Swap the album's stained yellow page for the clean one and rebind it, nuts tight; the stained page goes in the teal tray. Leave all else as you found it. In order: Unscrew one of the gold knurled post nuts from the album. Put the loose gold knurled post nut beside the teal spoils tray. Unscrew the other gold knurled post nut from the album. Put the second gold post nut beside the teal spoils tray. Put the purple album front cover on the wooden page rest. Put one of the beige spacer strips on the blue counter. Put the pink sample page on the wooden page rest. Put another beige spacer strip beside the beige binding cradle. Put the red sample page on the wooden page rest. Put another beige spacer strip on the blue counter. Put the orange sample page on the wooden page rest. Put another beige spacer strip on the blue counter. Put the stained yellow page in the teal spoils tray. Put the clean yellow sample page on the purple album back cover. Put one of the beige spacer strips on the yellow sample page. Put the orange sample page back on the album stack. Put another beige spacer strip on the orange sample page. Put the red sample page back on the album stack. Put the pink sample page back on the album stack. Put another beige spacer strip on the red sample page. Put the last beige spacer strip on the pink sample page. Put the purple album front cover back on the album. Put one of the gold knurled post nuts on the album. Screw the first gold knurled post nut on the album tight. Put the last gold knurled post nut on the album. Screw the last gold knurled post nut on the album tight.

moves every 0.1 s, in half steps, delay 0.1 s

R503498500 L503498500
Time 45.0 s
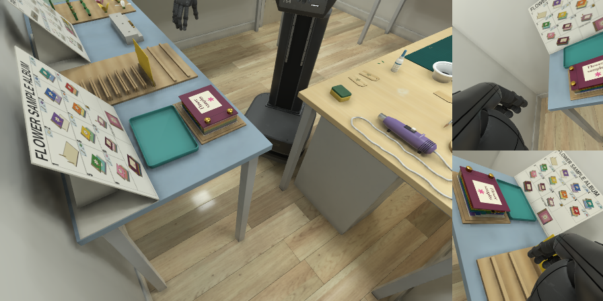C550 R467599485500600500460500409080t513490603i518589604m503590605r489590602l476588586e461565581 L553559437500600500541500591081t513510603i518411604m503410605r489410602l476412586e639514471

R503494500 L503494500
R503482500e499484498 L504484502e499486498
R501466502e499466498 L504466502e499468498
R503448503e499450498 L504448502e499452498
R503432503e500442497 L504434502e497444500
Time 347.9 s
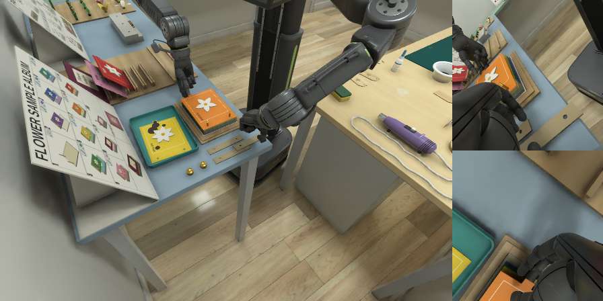C550 R468630419534556425477583551018t513524604i520555605m505554605r492534555l482533549e425569504 L522633375496600498556501417018t514482590i514440591m506463563r492467555l483468550e590559393

R488508520
R480486525499500498500
R467472526496500495500
R438472513489502483500
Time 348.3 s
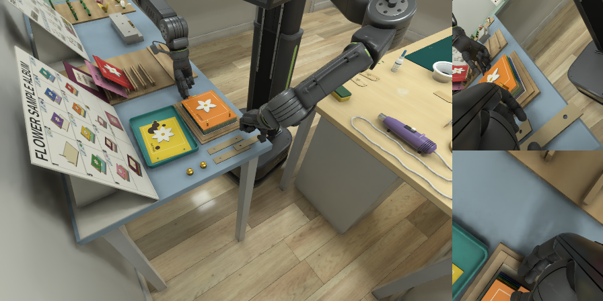C550 R466631422534557425477582552018t513524604i520555605m505554605r492534555l482533550e424570505 L522633375496600498556501417018t514482590i514440591m506463563r492467555l483468550e590559393

R408480500478502471500
R381484499465500462500
R362480510453500461500
R359466538445498466500
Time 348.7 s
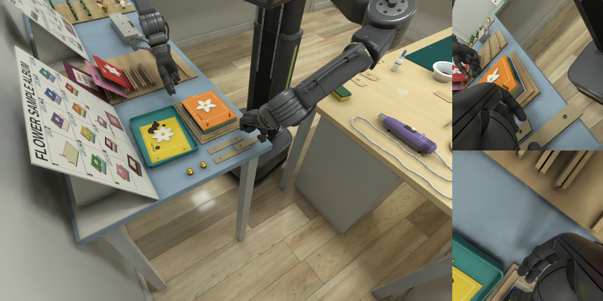C550 R449627422543538418493592539018t513524604i520555605m505554605r492534555l482533550e419571520 L522633375496600498556501417018t514482590i514440591m506463563r492467555l483468550e590559393

R366454564438498477500
R381444588438498489500
R394440606440498501500
R404442616444498511500
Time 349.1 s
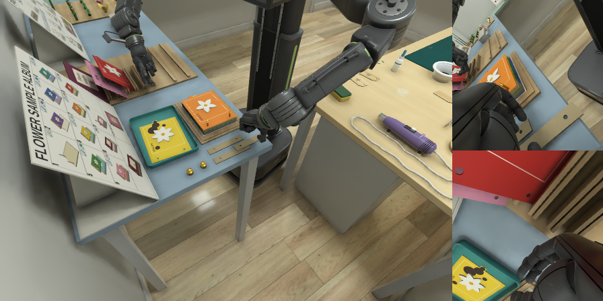C550 R431619431547509412503599512018t513524605i520555605m505554605r492534555l482533550e418574537 L522633375496600498556501417018t514482590i514440591m506463563r492467555l483468550e590559393

R411446623446498520500
R410454626449498530500
R409464628454500539500
R401482621461502549500
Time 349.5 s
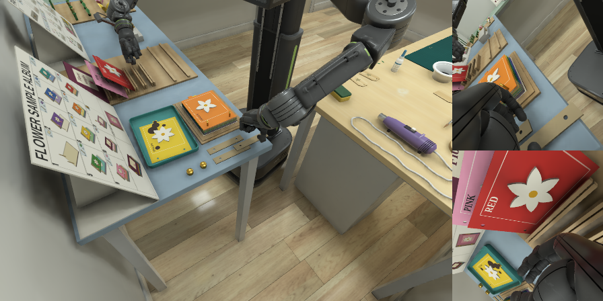C550 R414610453548488413489598481018t513524605i520555605m505554605r492534555l482533550e422574565 L522633375496600498556501417018t514482590i514440591m506463563r492467555l483468550e590559393

R395502611467504557500
R387530589476506565500
R381554567486510567500
R382576540496512566500
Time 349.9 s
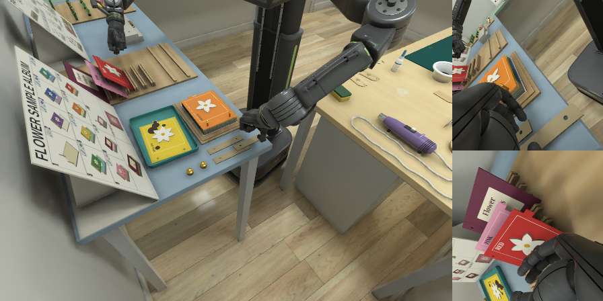C550 R399611467549489414462587468018t513524604i520555605m505554605r492534555l482533550e426574573 L522633375496600498556501417018t514482590i514440591m506463563r492467555l483468550e590559393

R390586522502514561500e505550459
R424570510505510543500
R459540504504508526500
hold
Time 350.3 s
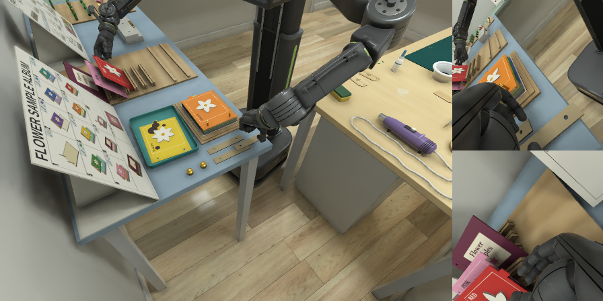C550 R382624470545504411436571470018t513524604i520555605m505554605r492534555l482533550e427581569 L521633375496600498556501417018t514482590i514440591m506463563r492467555l483468550e590559393

hold
hold
hold
hold
hold
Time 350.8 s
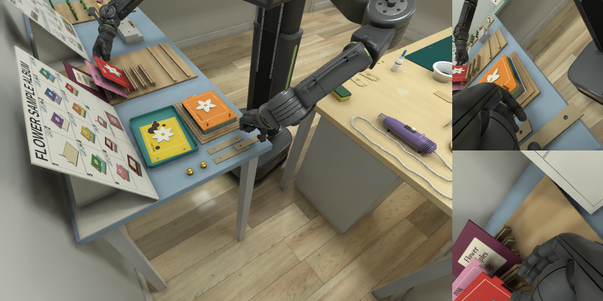C550 R381625470544506410433569472018t513524604i520555605m505554605r492534555l482533550e427582568 L522633375496600498556501417018t514482590i514440591m506463563r492467555l483468550e590559393

R503500497
L501500502
hold
hold
R501498502
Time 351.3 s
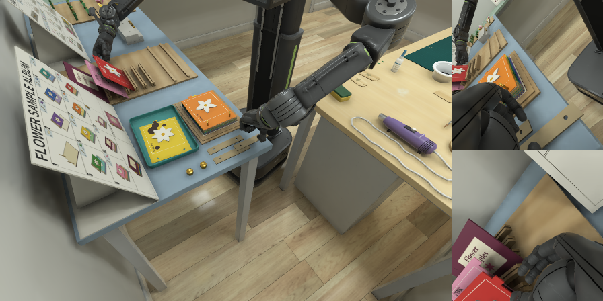C550 R381625470544506410433569472018t513524604i520555605m505554605r492534555l482533550e427582568 L522633375496600498556501417018t514482590i514440591m506463563r492467555l483468550e590559393

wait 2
R511498485 L495518504500498500500
R521498472499498498500 L490536506499496498500
R529498460 L488548508
R530498456 L491546505t500497500i500503500
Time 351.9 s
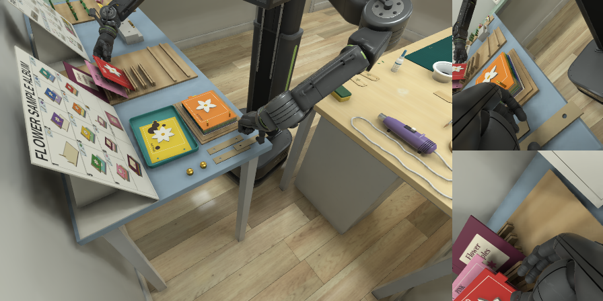C550 R383625467544505410434569471018t513524605i520555605m505554605r492534555l482533550e427582567 L521637376496600498557500418018t514482590i514440591m506463563r492467555l483468550e589560393

R529498457 L497532505500498500500t500495500i500505500
R529498460t500503500i500498500m500498500
R519498470t500505500i500495500m500495500 L500506503i500505500
Rt500505500 Lt500498500i500505500
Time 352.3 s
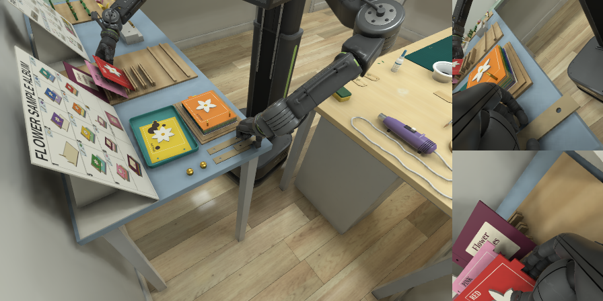C550 R388625460545505411434569471015t513526605i520554605m505553605r492534555l482533550e426583564 L520642376496600498558500418011t514478590i514444591m506463563r492467555l483468550e586563393

R503500495t500505500i500495500m500495500 Lt500498500i500505500
R499500498t500505500i500495500m500495500 Lt500501500i500501500
R499502498t500505500i500495500m500495500 Lt500498499i500503498m500500499r500499499l500499499
Rt500505500i500495500m500495500 Lt501497498i501503498m500500497r500500498l500500498
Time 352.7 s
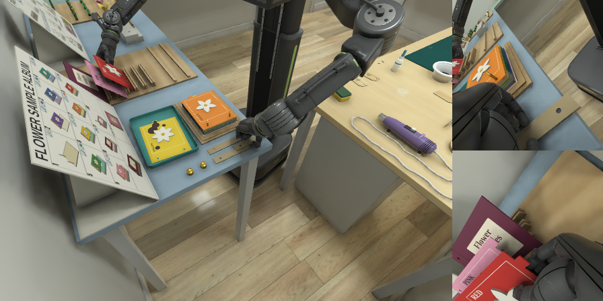C550 R388625459545505411434569471003t513532605i520547605m505547605r492534555l482533550e426583563 L519642376496600498558500418010t514478591i515447592m506463563r492467555l483468550e586563393

R500502500t500503500m500499500 Lt501495498i501505498r500500497
R500498500t501514494i498494497m499494496r500500499l501500499 Lm500500497l500500498
R496486498t503527486i497488494m499488492r500500498l501500498 Lm500500497r500500498l500500498
R490470495t505534478i496484491m499483489r500500497 Lr500500498
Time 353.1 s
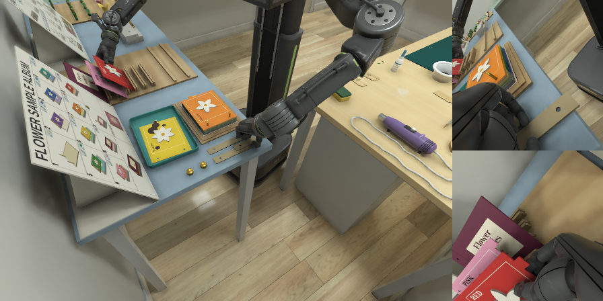C550 R388625458545505411434569471000t513536604i520544605m504545605r492534554l482533549e426584562 L519642376496600498558500418009t515477591i515447592m506463558r492467552l482467547e586563393

R486458493t505532480l501500498 Lm500500497r500500498l500499498
R486456493t505532480i495482491m500483490r500500498l501500498 L501498502
R490466495r500500498l500500498 L501486502
R496480498r500500498l500500498 L500472503t500496498m500499498r500499499l500499499
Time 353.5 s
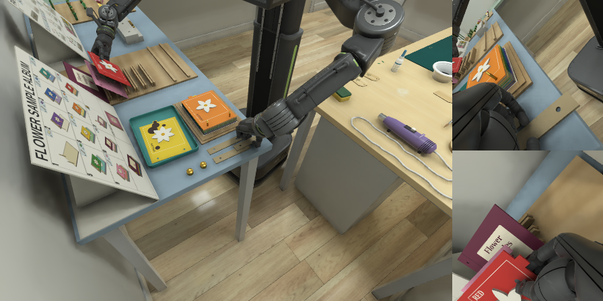C550 R386620457545505411434569471000t513536604i520544605m505544605r492533552l483533547e425581562 L519642376496600498558500418009t515477591i515447592m506463556r492467550l482466545e586563393

L495456507
Rr500500498l500500498 L485442510
L467434517502502499500r499499499l500500499e495476494
L451432526
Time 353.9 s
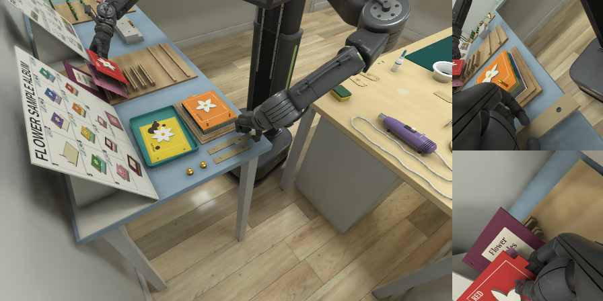C550 R385618457545505411434569471000t513536604i520544605m506544605r492533549l482533545e424580562 L518635377496600497558500418010t515477591i515447592m506462554r492466549l482465544e588561393

Rr499501499l500501499 L431438533502504496500
L417450539503504495500
L413466543
L417480547503502497500
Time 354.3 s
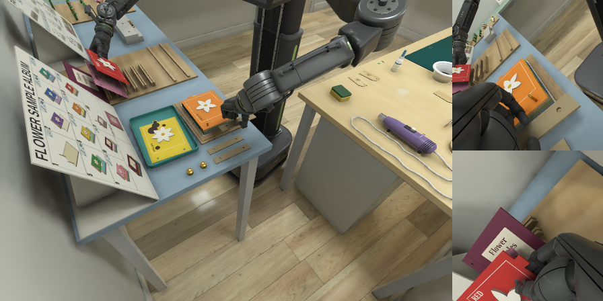C550 R385618457545505411434569471000t513536604i520544605m506544605r491534548l482534544e424580562 L507626382499600499556500417010t515477591i515447592m506462554r491465549l482466544e583559391

Rr500501499l500501499 L431494548502502499500
L446504548502502499500e455504494
L467506536
hold
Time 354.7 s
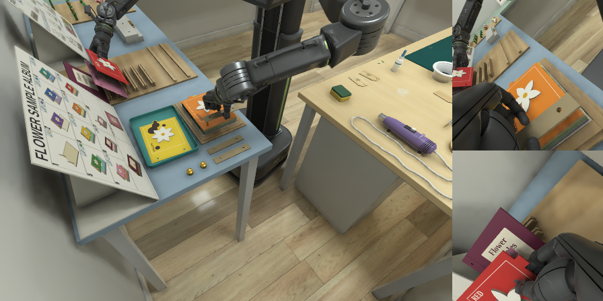C550 R385618457545505411434569471000t513536604i520544605m506544605r492535547l482535543e424580562 L496625389500600500555500417010t515477591i515447592m506462554r491465549l482466544e575560389

hold
hold
hold
L501504502503500500500
L500510500504500499500
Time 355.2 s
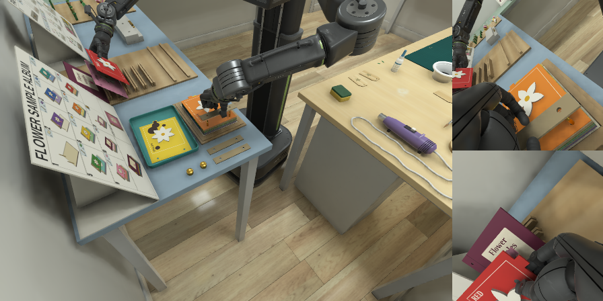C550 R385618457545505411434569471000t513536604i520544605m506544605r492535547l482535543e424580562 L495625391500600500555500417010t515477591i515447592m506462554r491465549l482466544e573560389

L502514499507500499500
L502516499
L502514499504502499500
L502514499
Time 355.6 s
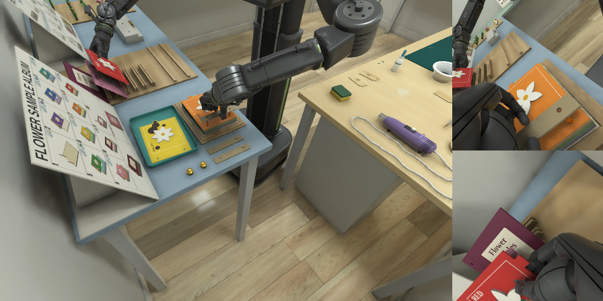C550 R385618457545505411434569471000t513536604i520544605m506544605r492535547l482535543e424580562 L494627391501600503555502417010t515477591i515447592m506462554r491465549l482466544e572561389

L501512502
L501510502
L501506502
hold
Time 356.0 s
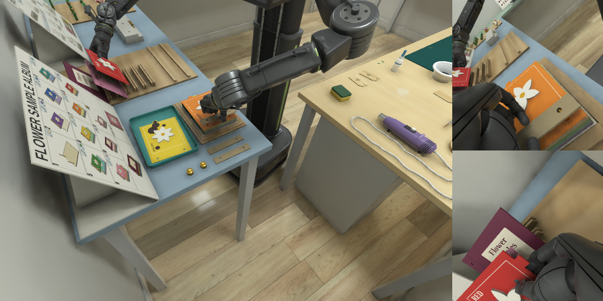C550 R385618457545505411434569471000t513536604i520544605m506544605r492535547l482535543e424580562 L494629391501600504555503416010t515477591i515447592m506462554r491465549l482466544e571562389

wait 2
L501500502
L503502500
L502504499502500499500
L502504499
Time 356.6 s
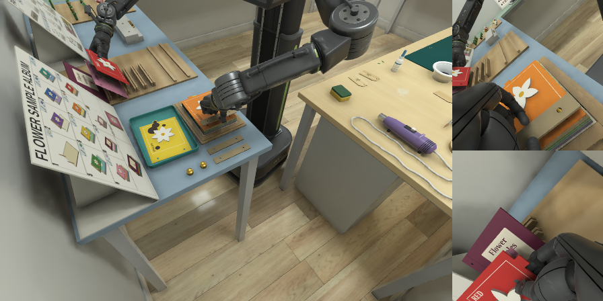C550 R385618457545505411434569471000t513536604i520544605m506544605r492535547l482535543e424580562 L494630391501600504555503416010t515477591i515447592m506462554r491465549l482466544e570563389

hold
hold
L503500500
hold
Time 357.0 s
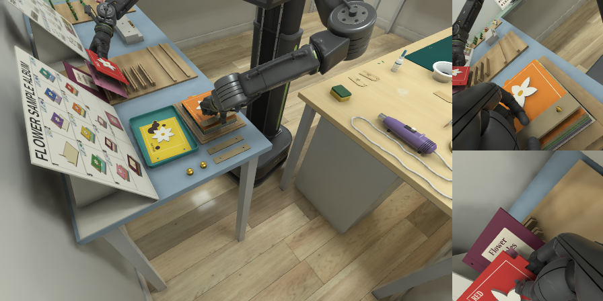C550 R385618457545505411434569471000t513536604i520544605m506544605r492535547l482535543e424580562 L494631390502600505555503416010t515477591i515447592m506462554r491465549l482466544e570563389

hold
L501498502
L500498503
Rt506532480i495482490r500501499 L501498504
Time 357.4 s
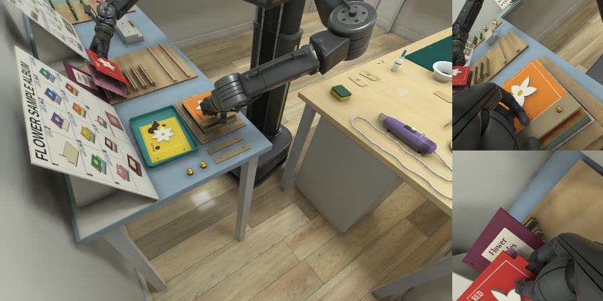C550 R385618457545505411434569471000t513536604i520544605m506544605r492535547l482535543e424580562 L495631390502600505555503416010t515477591i515447592m506462554r491465549l482466544e570563389

Lt499497498
L501500502
L503502500
hold
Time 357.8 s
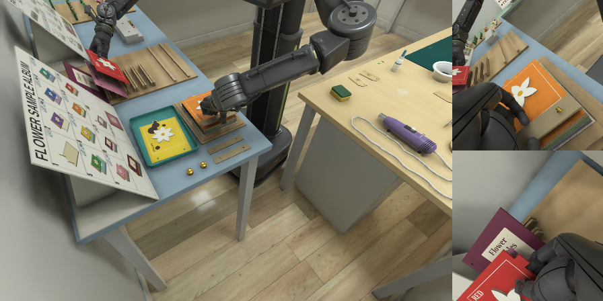C550 R385618457545505411434569471000t513536604i520544605m506544605r492536547l482535543e424580562 L494631391502600505555503416010t514477591i515447592m506462554r491465549l482466544e570563389

hold
hold
L500500500500498500500
L498500501500496500500
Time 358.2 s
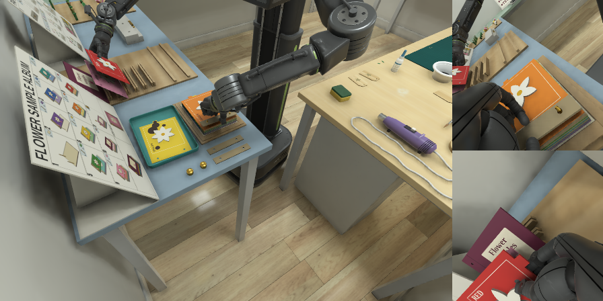C550 R385618457545505411434569471000t513536604i520544605m506544605r492536547l482535543e424580562 L495631390502600505555503416010t514477591i515447592m506462554r491465549l482466544e570563389

hold
L498498501502498499500
L500498500503500497500
L500500500
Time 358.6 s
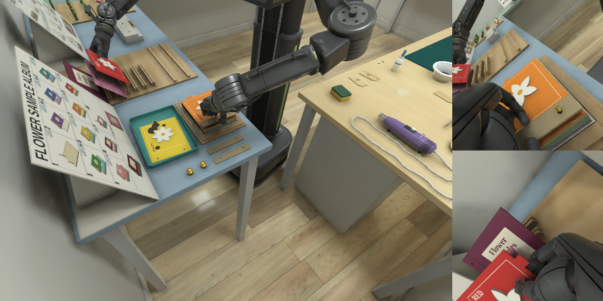C550 R385618457545505411434569471000t513536604i520544605m506544605r492536547l482535543e424580562 L494631391502600505556503417010t514477591i515447592m506462554r491465549l482466544e570563389

L500500500502500496500
L500502500502500496500
hold
L501500502
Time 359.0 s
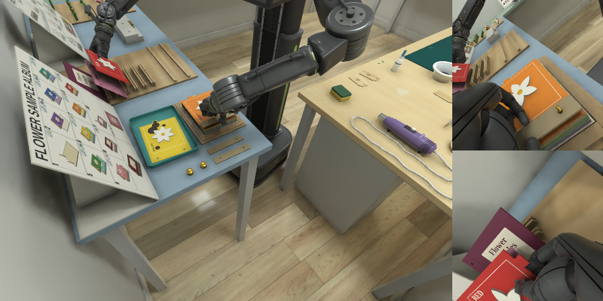C550 R385618457545505411434569471000t513536604i520544605m506544605r492536547l482535543e424580562 L494632390504600507556503417010t515477591i515447592m506462554r491465549l482466544e569564389

hold
hold
L501502502
L501506502500500503500
L501512502
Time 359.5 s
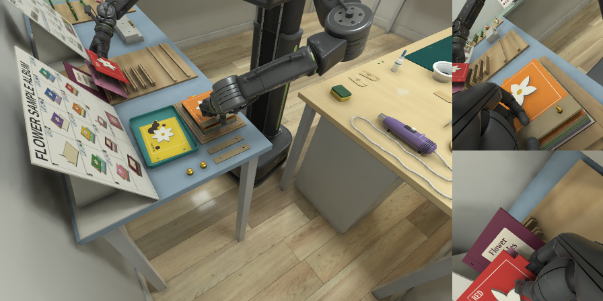C550 R385618457545505411434569471000t513536604i520544605m506544605r492536547l482535543e424580562 L494632390505600507556503417010t514477591i515447592m506462554r491465549l482466544e568564389

R503498500 L501514502t500498499i501505498
R513496500502498496500 L501512502498500501500t500499500i500502500
R526496496505496490500 Lt500501500i500499500
R549492490510494481500t504532480 Lt500502500i500498500
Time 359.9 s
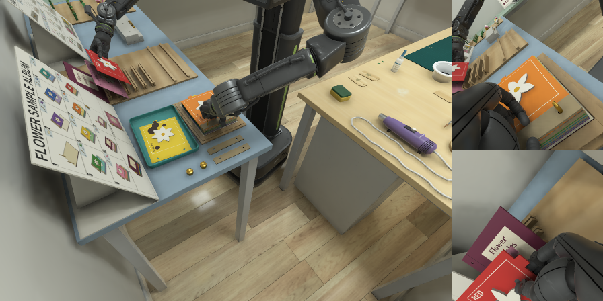C550 R386618457545505411435570471000t513536604i520544605m506544605r492536547l482535543e424580562 L494634391504600507556504417010t515477591i515447592m506462554r491465549l482466544e568565390

R575490480516494473500 Lt500503500i500497500
R599486465521492463500 Lt499505500i499494499m500501502r500500502l500500501
R620484450526492460500 L504494499500498500500t499503500m500501505l500501503
R629482435526494460500 L509476489498492501500m500501506r501502503
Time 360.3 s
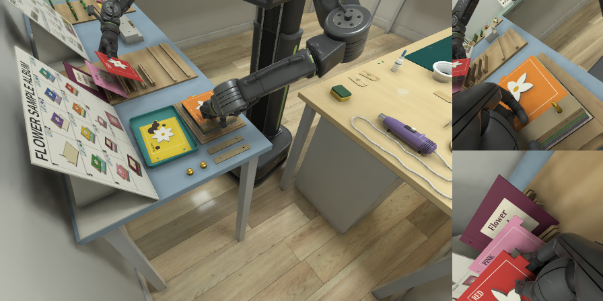C550 R398617453549505413448582476000t513536604i519544605m506544605r492536547l482535543e422575563 L494634391504600506556503417016t514481591i514442592m506463555r491465550l482466544e568565390

R631482423527496464500 L519456476498484501500m500500505r500502503
R629482414525498468500 L534438453494472502500m500500503r500501503l500500501
R628484409525498471500e477486409 L549430434494458502500l500500501
R627484408526500475500e483490399 L562426416491446502500m500500501r500500502l500500501
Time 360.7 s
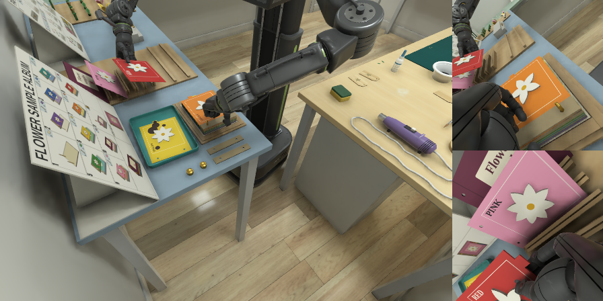C550 R419614441552507415466593487000t513536604i519544605m506544605r492536547l482535543e418572555 L497628386502600505564502423017t514482591i514440591m506463561r492467553l481466547e573562389

R627486408526502478500e489494391 L567428409490442503500l500500501
R626490411527506482500 L551448430491456502500r500500501l501500501
R629494417527508485500 L530468461r500499501l501501502
R631500425528508487500 Ll500500501
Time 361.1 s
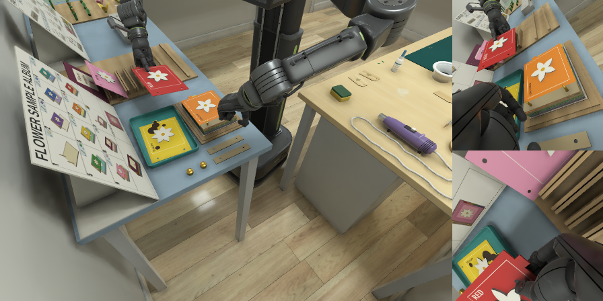C550 R442613424552514416478598503000t513536604i519544605m506544605r492536547l482535543e416571534 L507617372500600500583500445017t514482591i514440591m506463562r492467555l482467549e588555392

R634506438527508488500 Ll500500501
R630508455526510491500
R624512473525510492500
R611516492522510495500 L500498503
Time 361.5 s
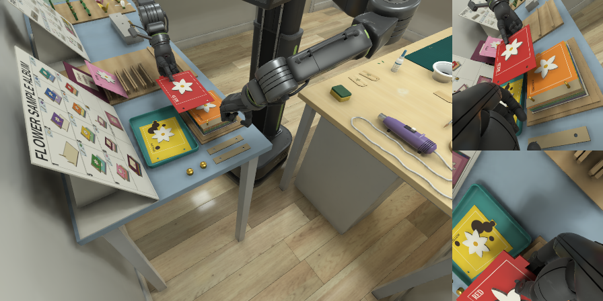C550 R460614416549523416484597517000t513536604i519544605m506544605r492536547l482535543e419572521 L507617371500600500584500446017t514482591i514440591m506463562r492466556l482467549e588555392

R596518505520508496500
R563514509
R535506507
R512502505
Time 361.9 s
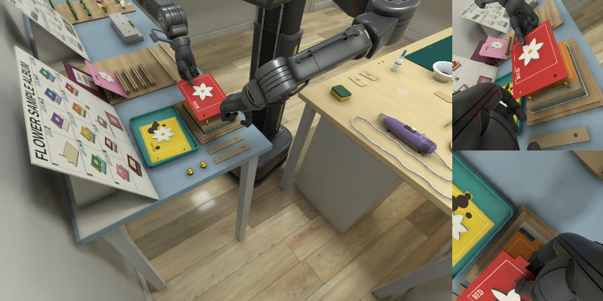C550 R475617416546531417487595528000t513536604i519544605m506544605r492536547l482535543e424575511 L507617371500600500584500446017t514482591i514440591m506463562r492466556l482467550e588555392

hold
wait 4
R498498504
hold
hold
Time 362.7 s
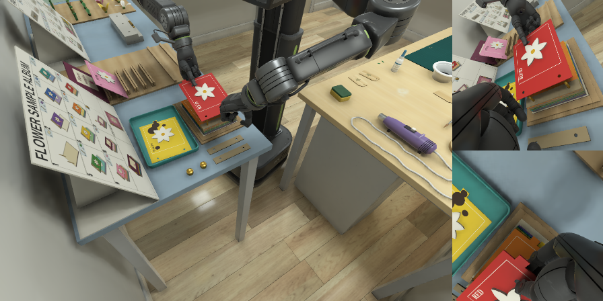C550 R475618416546531417487595528000t513536604i519544605m506544605r492536547l482535543e424575511 L507617371500600500584500446017t514482591i514440591m506463562r492466556l482467550e588555392

hold
R503506503498500501500
R503512503497498503500
R504518502e503504497
R503518500494498502500
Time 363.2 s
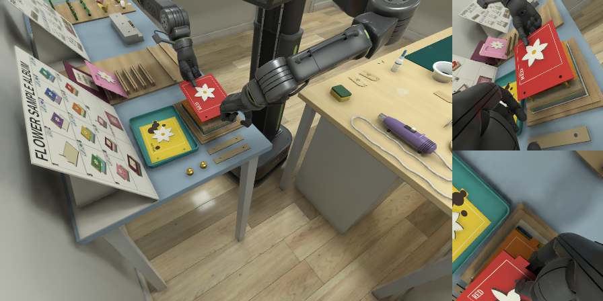C550 R475619416546531417486595527000t513536604i519544605m506544605r492536547l482535543e424576511 L507617371500600500584500446017t514482591i514440591m506463562r492466556l482467550e588555392

R503512500496498501500
hold
hold
hold
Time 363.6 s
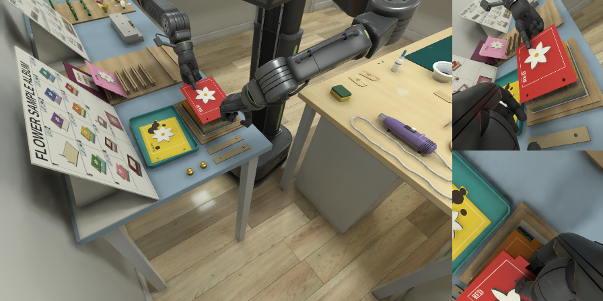C550 R476621416547529417485596525000t513536604i519544605m506544605r492536547l482535543e424576511 L507617371500600500584500446017t514482591i514440591m506463562r492466556l482467550e588555392

R500500503
R500502500
R500508500
R501514502
R500518503
R500518503
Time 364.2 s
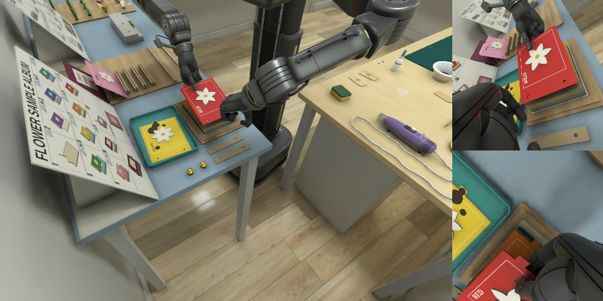C550 R476622415547529417485596525000t513536604i519544605m506544605r492536547l482535543e425577511 L507617371500600500584500446017t514482591i514440591m506463562r492466556l482467550e588555392

R500512503
hold
hold
hold
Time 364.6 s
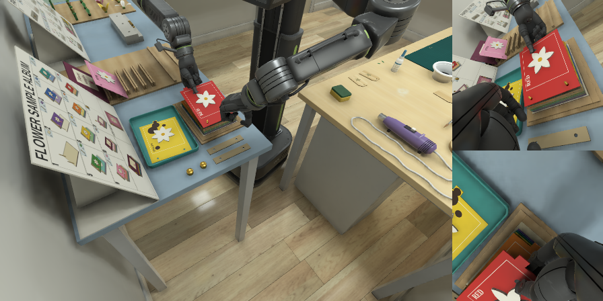C550 R475624415547529417485596525000t513536604i519544605m506544605r492536547l482535543e425578511 L507617371500600500584500446017t514482591i514440591m506463562r492466556l482467550e588555392

R500504503 L490520506500514500500
R500508503t503525487i497487493m498487493 L478542508500530500500e451520489
Rt501509497i499495498m499495498 L471560509500542500500e430530486
R500502503t500499500i500501500m500501500 L468566509500546500500e420532487
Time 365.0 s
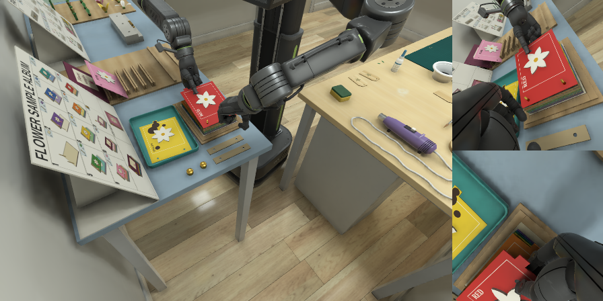C550 R476625415547529417485596525000t513536604i519544605m506544605r492536547l482535543e425578511 L506620372500600500579500438017t514482591i514440591m506463562r492466556l482467550e585556391

R501496502t500499500i500501500 L468568509500548500500
R501492502t500499500i500502500m500502500 L469564510500546500500
R503490500t500499500i500502500m500502500 L478546508500534500500
R498490501t500495500i500505500m500505500r500499501l500500501
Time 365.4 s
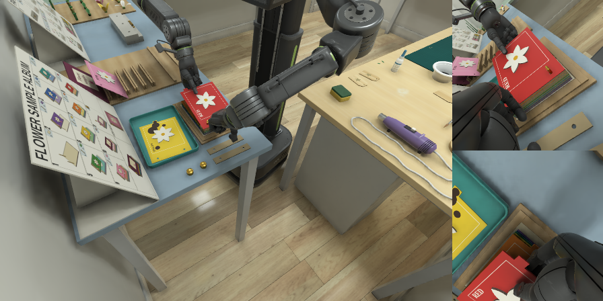C550 R475625415547529417485596525001t513533604i520547605m506547605r492536547l482535543e425579511 L500632373500600501559501419017t514482591i514440591m506463562r492466556l482467550e570563389

R484492503510504505500t500491500i500507500m500508500l501498502
R467496507521510509500i500506500r500499505l500498504
R454500508529514515500r500499504l500499503
R450506509533514517500
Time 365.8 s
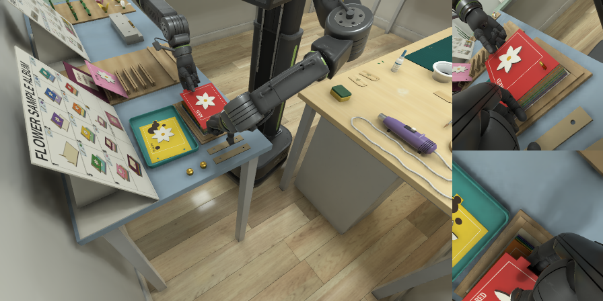C550 R472624416544536418483593532016t513525604i520554605m506554605r492534550l482533546e425577510 L500633373500600501556501417017t514482591i514440591m506463562r492466556l482467550e568564389

R457514511534512518500r500500504l501500501 L500498503
R468522512533508517500t499500500r500500504l501500501
R481528511523504512500l500500501
R489530509514502507500l500500501
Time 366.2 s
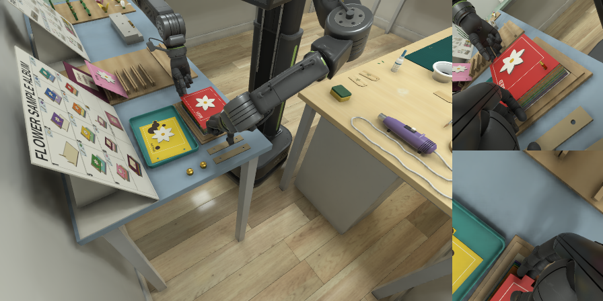C550 R466628417535554423478584549017t513524604i520554605m506555605r492534554l482533547e425573506 L499634373500600501556501417017t514482591i514440591m506463562r492466556l482467550e568564389

R492520515l500500501
R488506520l500500501
R478486527499500498500l500500501
R464470528496500495500l500500501
